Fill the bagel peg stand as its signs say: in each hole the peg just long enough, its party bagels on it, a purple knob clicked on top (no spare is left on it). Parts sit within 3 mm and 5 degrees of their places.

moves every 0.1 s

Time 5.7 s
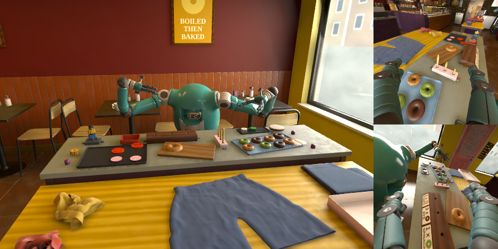C519 R445590667596528490500465406126t500425646i512574647m488574647e381636711 L598610638423533446443499582126t500575645i512426647m488426647e647641724

hold
B499501501
B498503502
B496507504
B493511507
B491514509
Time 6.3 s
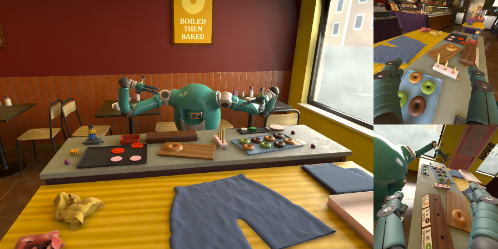C519 R448590667596528491501465406126t500425646i512574647m488574647e384636711 L602609640423533445442499581126t500575645i512426647m488426647e650641727

B489517511
B487520514
B485523516
B483526517
B482528518
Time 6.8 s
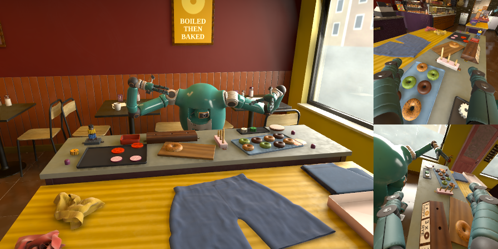C519 R463590667596528495505465406126t500425646i512574647m488574647e399636708 L618609648426533442438499578126t500575645i512426647m488426647e664641738

B480530520
B479532522
B477535523
B476536524
B476537525
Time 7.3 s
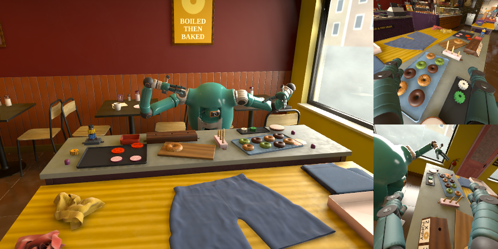C519 R493590671596528504514465407126t500425646i512574647m488574647e423636706 L649610666431533435431499573126t500575645i512426647m488426647e684641758

B475538526
B475538526
B474538526
B474538525
B475539525
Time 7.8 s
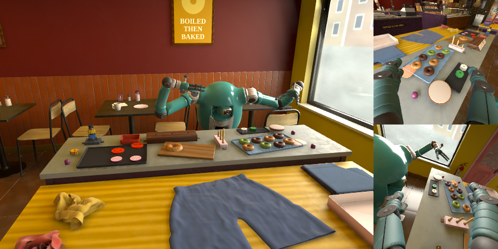C519 R521590677595528512522465409126t500425646i512574647m488574647e451636706 L677610686437533429425499566126t500575645i512426647m488426647e706641783

B475538525
B476537525
B477535524
B478534523
B478532522
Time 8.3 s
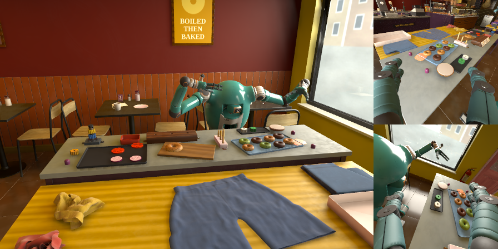C519 R550590686594528521530465411126t500425646i512574647m488574647e477636708 L704610709444533424419499559126t500575645i512426647m488426647e724641809

B480530520
B482528518
B484526517
B485523515
B487519513
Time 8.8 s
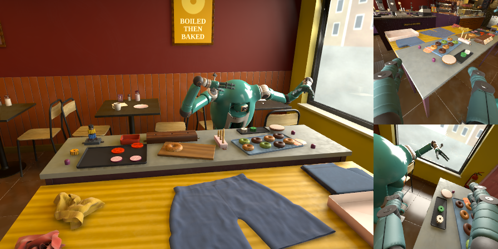C519 R573590696592528528537465414126t500425646i512574647m488574647e497636712 L725610730450533420415499553126t500575645i512426647m488426647e736641829

B489516511
B491513509
B494510507
B496507505
hold
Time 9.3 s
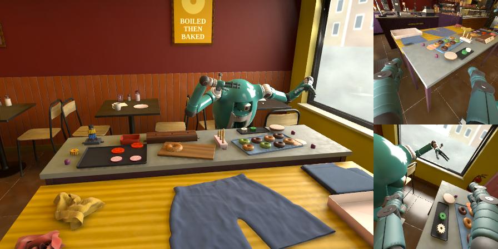C519 R582590700591528531540465415126t500425646i512574647m488574647e505636713 L733610740453533418413499550126t500575645i512426647m488426647e741641838

hold
hold
hold
hold
R498502495500503500500t500501500i500499500m500499500
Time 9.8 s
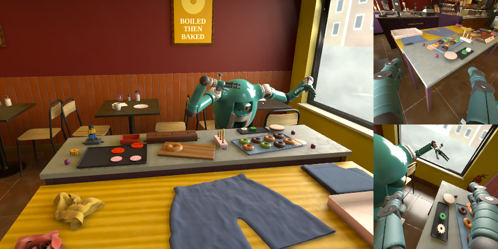C519 R582590700591528531540465415126t500425646i512574647m488574647e505636713 L733610740453533418413499550126t500575645i512426647m488426647e741641838

R495505489499506500500t500510500i500490500m500490500
R493509482499510500500t500512500i500488500m500488500
R491511476499514501500t500511499i500489499m500489499
R489513473498516501500t500508499i500490499m500490499
R489513471498517501500t500506500i500489500m500489500
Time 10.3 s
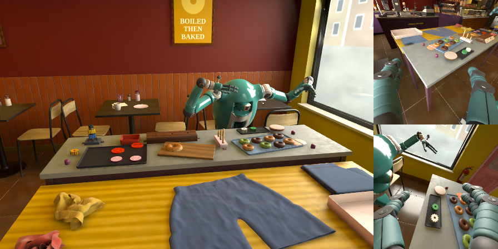C519 R578595689595529512522464410102t500439645i512558647m488558647e501639719 L733610740453533418413499550126t500575645i512426647m488426647e741641838

R489514470498518501500t500506500i500488500m500488500
R489514470498518501500t500506500i500488500m500488500
R489514471499517502500t500507500i500488500m500488500
R489514471499517502500t500508500i500488500m500488500
R489513470498518501500t500509500i500488500m500488500
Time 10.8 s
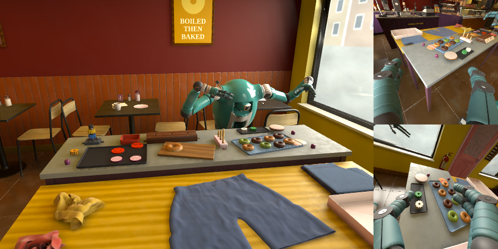C519 R572602672593531480493461408074t500449646i512541647m488541647e496642725 L733610740453533418413499550126t500575645i512426647m488426647e741641838

R490513470499518501500t500509500i500488500m500488500
R490514471499518502500t500509500i500488500m500488500
R490514471499518502500t500509500i500489500m500489500
R489514470499517502500t500512500i500495500m500495500
R489514470499517502500t500512500i500496500m500496500
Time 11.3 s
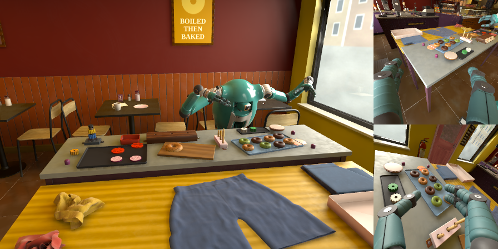C519 R566610656580533451465459416044t500464646i512525647m488525647e494643730 L733610740453533418413499550126t500575645i512426647m488426647e741641838

R490514470499518501500t500512500
R490514470499518501500t500502499i500496499m500496499
R490514470500518502500t500509497i500491498m500491498
R490514470500518502500t500503500i500499500m500499500
R490514470500517502500t500509498i500496499m500496499
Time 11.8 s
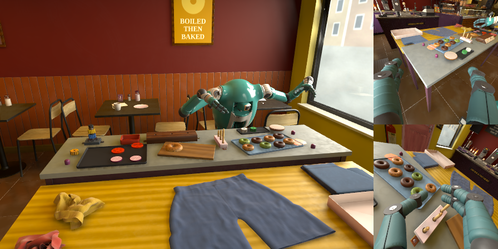C519 R560618639559535427441457432024t500477644i512518646m488518646e493643730 L733610740453533418413499550126t500575645i512426647m488426647e741641838

R490516470500517502500t500500501i500504501m500504501e508504491
R490517470500517502500t500499501
R491517471500517502500
R491517473500516502500
R491518475500515501500
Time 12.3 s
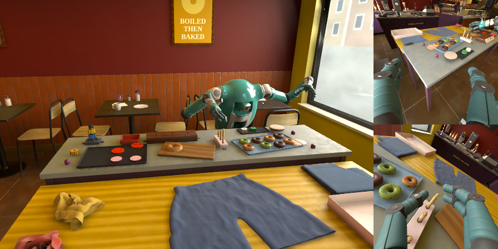C519 R554627623533537413425455452027t500477645i512522646m488522646e498645725 L733610740453533418413499550126t500575645i512426647m488426647e741641838

R493516480500511501500
R496512487500508501500
R498506494
hold
hold
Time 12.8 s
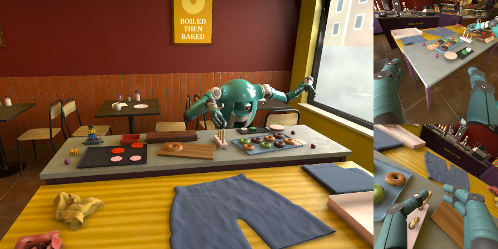C519 R552632617521538410420454462028t500477645i512522646m488522646e502647722 L733610740453533418413499550126t500575645i512426647m488426647e741641838

hold
hold
R504505496
R509510492t500503500i500497500m500497500
R508514493i500498500m500498500
R505514496i500497500m500497500e507511500
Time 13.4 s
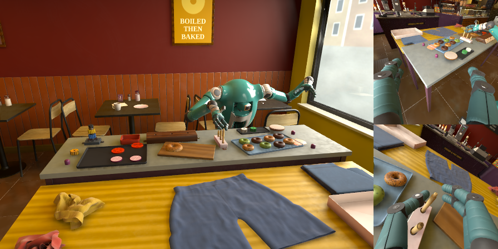C519 R555636614522538410420454462023t500479645i512520646m488520646e504649721 L733610740453533418413499550126t500575645i512426647m488426647e741641838

R501510499t500502500
Rt500499500i500501500m500501500
R500500500t500503499i500498499m500498499
Rt500504500i500496500m500496500
hold
Rt500503501i500496501m500496501
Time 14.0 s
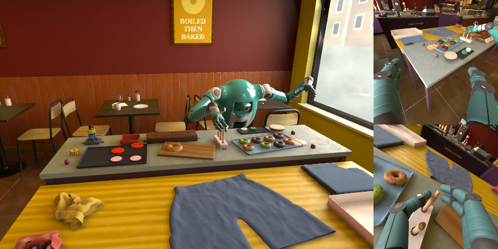C519 R555638614521538410420454462016t500483645i512516646m488516646e505651721 L733610740453533418413499550126t500575645i512426647m488426647e741641838

Rt500504500i500496500m500496500
Rt500505500i500495500m500495500
Rt500505500i500495500m500495500
Rt500505500i500495500m500495500
Rt500501500i500499500m500499500
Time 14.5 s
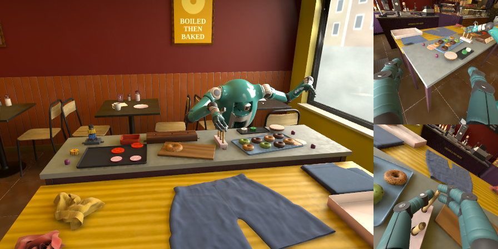C519 R555638614522538410420454462006t500488646i512512648m488511647e505651721 L733610740453533418413499550126t500575645i512426647m488426647e741641838

Rt500504498i500496498m500497498
Rt500507496i500494497m500495497
Rt500509496i500492497m500493497
Ri500494497
Rt500507497i500495498m500495498
Rt500505498i500496499
hold
R500499500
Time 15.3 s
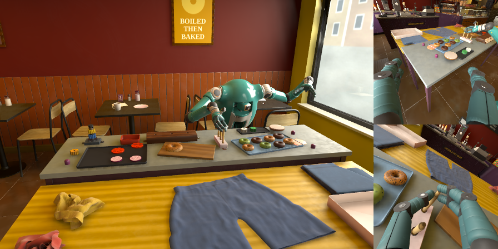C519 R555638614522538410420454462005t500489645i512511647m488511646e505651721 L733610740453533418413499550126t500575645i512426647m488426647e741641838

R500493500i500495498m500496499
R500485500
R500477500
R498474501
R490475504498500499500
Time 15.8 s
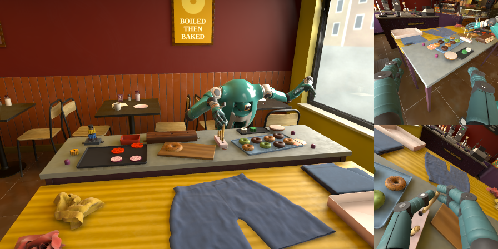C519 R555629614521538410420454462004t500489645i512510646m488511647e505646718 L733610740453533418413499550126t500575645i512426647m488426647e741641838

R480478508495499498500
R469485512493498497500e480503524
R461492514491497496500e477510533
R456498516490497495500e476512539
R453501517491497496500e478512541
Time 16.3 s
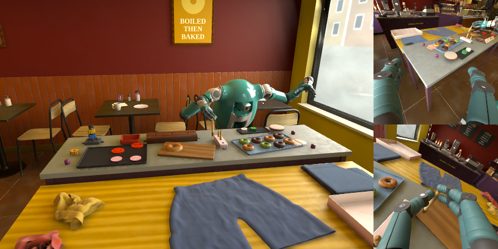C519 R537623620527524407418454465004t500489645i512510646m488511647e494648732 L733610740453533418413499550126t500575645i512426647m488426647e741642838

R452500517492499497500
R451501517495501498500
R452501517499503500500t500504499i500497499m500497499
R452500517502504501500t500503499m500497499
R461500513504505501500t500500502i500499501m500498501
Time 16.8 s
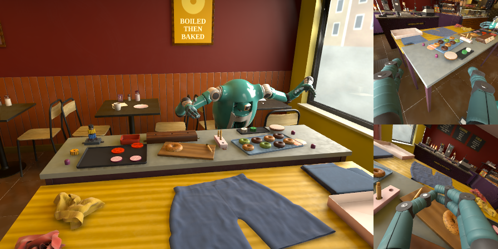C519 R508623631524518405416454470000t500495643i512506645m488506645e485648750 L733610740453533418413499550126t500575645i512426647m488426647e741642838

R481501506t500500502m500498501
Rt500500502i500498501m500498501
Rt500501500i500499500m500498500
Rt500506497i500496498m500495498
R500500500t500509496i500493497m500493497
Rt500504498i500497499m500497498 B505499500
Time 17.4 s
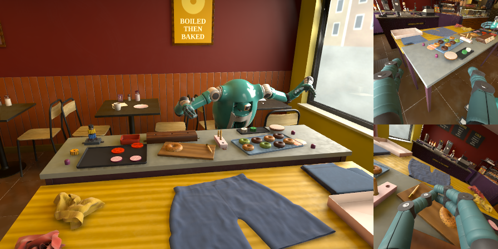C519 R505623631522520405416454471000t500496644i512504646m488504646e484647752 L733610740453533418413499550126t500575645i512426647m488426647e741641838

Rt500501500i500499500m500498499 B516496500
B530492500
B543488500
Rt500502499 B552486501
B556484501
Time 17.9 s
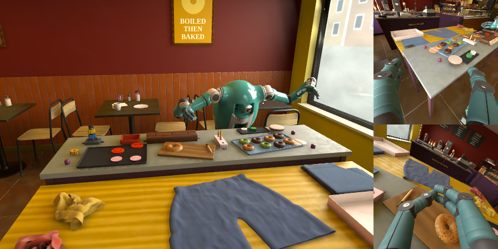C519 R504623614522520405416454471000t500495645i512505646m488504646e483647734 L732609722453533418413499550126t500575645i512426647m488426647e739641820

B557484500
B554485500
B547488500
B536490501
B523494500
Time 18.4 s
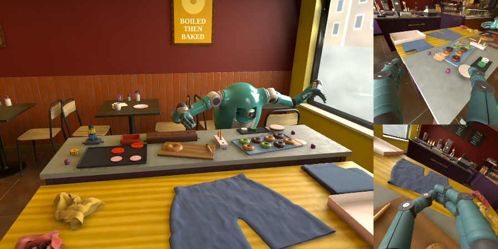C519 R502623585522520405416454471000t500496645i512505646m488504646e480647706 L730610693453533418413499550126t500575645i512426647m488426647e737641793

B509497500
hold
hold
hold
hold
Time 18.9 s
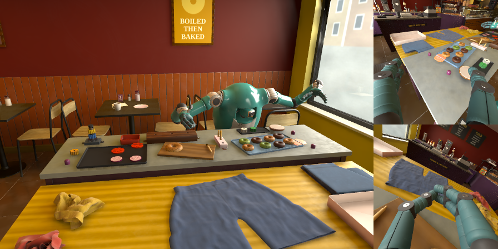C519 R502623584522520405416454471000t500496645i512505646m488504646e480647703 L729609693453533418413499550126t500575645i512426647m488426647e737641791

hold
hold
hold
Rt500498501i500502501m500502501
Rt500483506i500516506m500516506
Rt500457508i500539507m500544507
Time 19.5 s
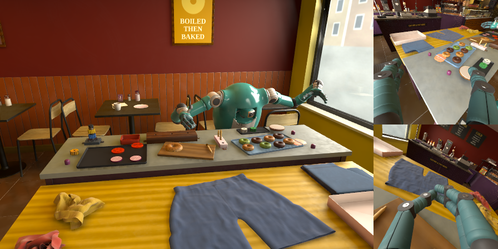C519 R502623583522520405416454471001t500491647i512509648m488509648e480647703 L729610692453533418413499550126t500575645i512426647m488426647e737641790

Rt500442501i500560500m500553502
Rt500453496i500544497m500545496
Rt500471494i500527496m500528495
Rt500485495i500516495m500519495
hold
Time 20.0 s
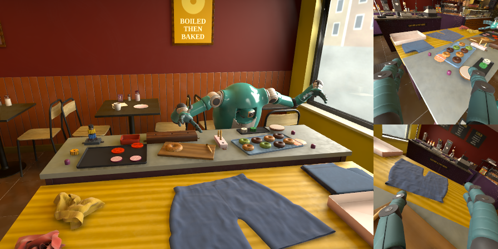C519 R502623583522520405416454471122t500429647i512568649m488568649e480647703 L729610692453533418413499550126t500575645i512426647m488426647e737641790

Rt500495498
R501499500501501500500t500507499i500494499m500494499
R503497501503502500500t500512500i500489500m500489500
R505496503506502500500t500512499i500489499m500490499
R507495505510503500500t500509499i500490499m500491499
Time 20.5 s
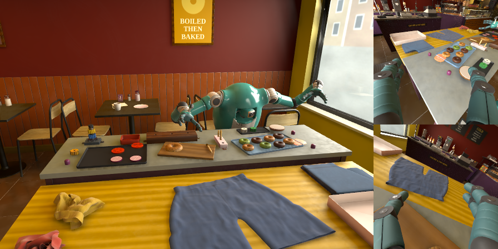C519 R503622584520524405415456470108t500437646i512562647m488563647e479645702 L729610692453533418413499550126t500575645i512426647m488426647e737641790

R507497507512504500500t500506500i500489500m500490500
R508501509514503500500t500505500i500488500m500489500
R507506511515501500500t500505500i500488500m500489500
R506508512515499500500t500507500i500488495m500489498
R505511513515498501500t500508500i500488490m500489493
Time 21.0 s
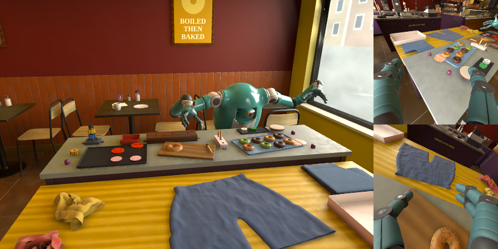C519 R506624589517547414414464463082t500446645i512544645m488547646e477633701 L729610692453533418413499550126t500575645i512426647m488426647e737641790

R504513514515498501500t500508500i500487485m500488487
R505516513515498502500t500509497i500489489m500488486
R506517511516499502500t500509493i500490494m500489491
R508517508516501502500t500509490i500490498m500489496
R511517506516503503500t500512487i500494499m500490499
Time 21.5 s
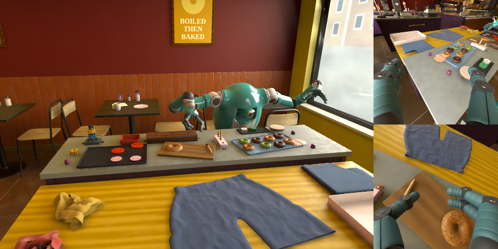C519 R510632596517570431416474453049t500461639i512526631m488528631e476623699 L729610692453533418413499550126t500575645i512426647m488426647e737641790

R513517503516505503500t500510490i500495499m500494499e505468486
R513516500516507502500t500508495i500497500m500496500e508471481
R512516498515509501500t500506499m500498500e511481476
R511515496513510501500t500505500e512493473
R512513494512510501500t500504500
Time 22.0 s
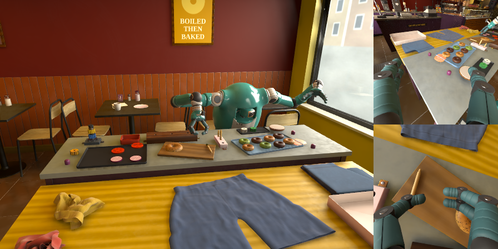C519 R517641596506587451411483459029t500474630i512521631m488521631e480611688 L729610692453533418413499550126t500575645i512426647m488426647e737641790

R514515492513510501500t500505499i500499499m500498499
R516513490514511500500t500503500i500499500m500500499e524514463
R517514491514511500500t500501499i500498499m500499499e526511464
R517514492514510500500t500501500i500501500m500501500
R516516493514509499500i500501500
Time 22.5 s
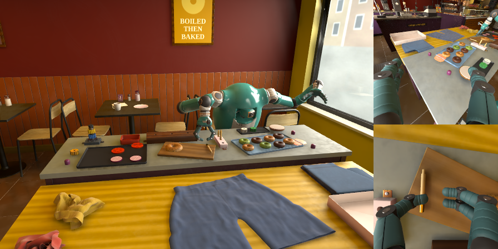C519 R525650592498597475404492473024t500478629i512519630m488520630e493618669 L729610692453533418413499550126t500575645i512426647m488426647e737642790

R515514493514508498500e526503475
R513514496513506498500e521497481
R511511497511504498500e518494484
R507509499509503499500e513496490
R505505500506502499500e509497493
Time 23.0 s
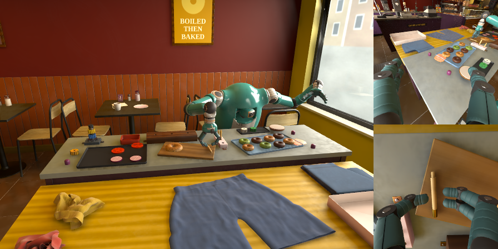C519 R532656591500600498402499482025t500479629i512520630m488520630e504617659 L729610692453533418413499550126t500575645i512426647m488426647e737641790

hold
hold
hold
hold
hold
R500505498
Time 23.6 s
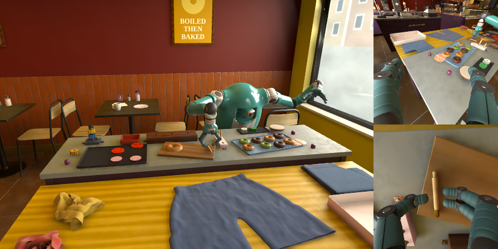C519 R532657591500600500401500483025t500479629i512520630m488520630e505617658 L729610692453533418413499550126t500575645i512426647m488426647e737641790

R500509496
R500512495
R500511496
R500510498
R500507500
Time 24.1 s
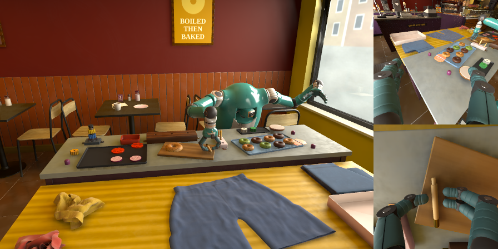C519 R532662589500600500401500483025t500479629i512520630m488520630e506619658 L729610692453533418413499550126t500575645i512426647m488426647e737641790

R500504500
hold
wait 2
R500501500
R500502500
R500502500
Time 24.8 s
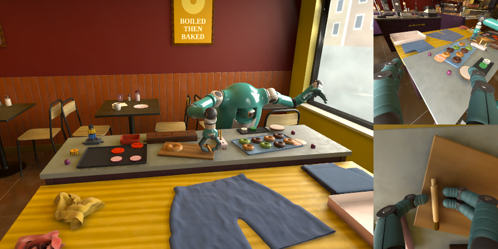C519 R532664589500600500401500483025t500479629i512520630m488520630e506620658 L729610692453533418413499550126t500575645i512426647m488426647e737641790

R500502500
R500502500
R500503500
R500500500
Ri500500501m500500501
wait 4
Rt500505500i500495500m500495500
hold
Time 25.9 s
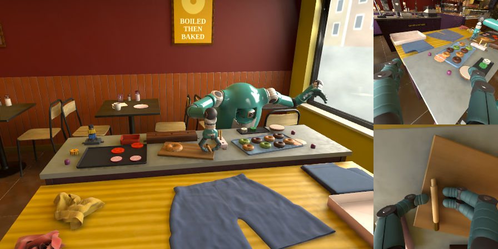C519 R532664589500600500401500483024t500479629i512520631m488520631e506620658 L729610692453533418413499550126t500575645i512426647m488426647e737641790

Ri500495500m500495500
Rt500503500i500495500m500495500
Ri500495500m500495500
Rt500503500i500495500m500495500
Rt500503500i500495500m500495500
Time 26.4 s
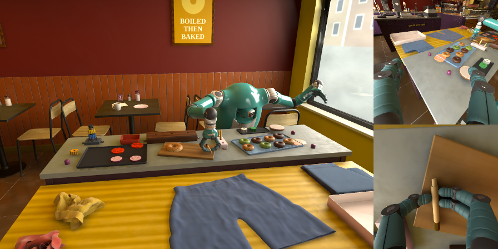C519 R532664589500600500401500483010t500485629i512512631m488512631e506620658 L729610692453533418413499550126t500575645i512426647m488426647e737641790

Rt500499500i500495500m500495500
Rt500500499i500499499m500499499
Rt500503497i500498498m500499498
R501502500t500505497i500499498
Rt500505498i500498499m500498499
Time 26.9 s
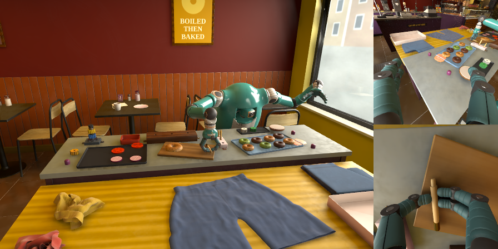C519 R532664589500600500401500483008t500485629i512510630m488511630e506620658 L729610692453533418413499550126t500575645i512426647m488426647e737641790

hold
R500501500m500497499
R500502500i500497499
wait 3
R500498500m500496499
R500495500t500504498i500496499
R500493500
R500492500t500505498m500496498
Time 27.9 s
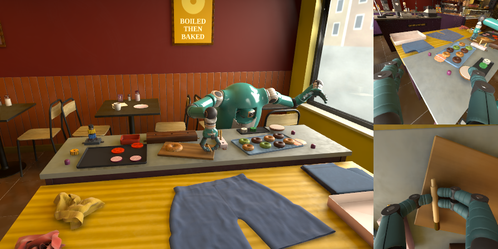C519 R533662589500600500401500483007t500486629i512510630m488511630e506619658 L729610692453533418413499550126t500575645i512426647m488426647e737641790

R500492500i500496498
R499492500
R499493500
R500494500
R500496500
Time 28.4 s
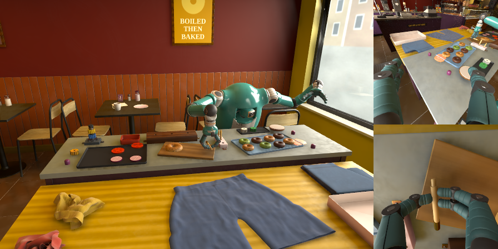C519 R532659589500600500401500483007t500486629i512510630m488511630e506617658 L729610692453533418413499550126t500575645i512426647m488426647e737641790

hold
hold
hold
R500492500
R500483500e500486500
